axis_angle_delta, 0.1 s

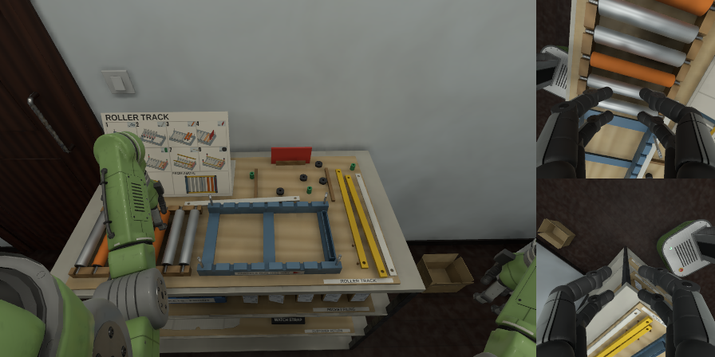R 446 -426 1022, 0 0 -100, -85 53 1, 34, tips 18 -25 147, 18 24 146, -18 24 146, -18 -24 146. L 445 425 1024, -1 0 -100, 87 49 0, 34, tips 18 25 146, 18 -25 147, -18 -25 147, -18 25 147. Base. Head 14 47. Camera 112 18 1647, 66 17 -73, 24 -97 0

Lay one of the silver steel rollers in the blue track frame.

right position: -0.2 0.1 0.1; rotation: -0.37 -0.92 -0.14 0.2; thumb: 0.0 0.0 0.0; index: 0.0 0.0 0.0; middle: 0.0 0.0 0.0; ring: 0.0 0.0 0.0
left position: 0.0 -0.2 -0.1; rotation: -0.01 -0.01 1.00 3.0; gripper: 3.5; thumb: 0.0 0.0 0.0; index: 0.0 -0.1 0.0; middle: 0.0 -0.1 0.0; ring: 0.0 0.1 0.0
base: 0.0 0.0 0.0
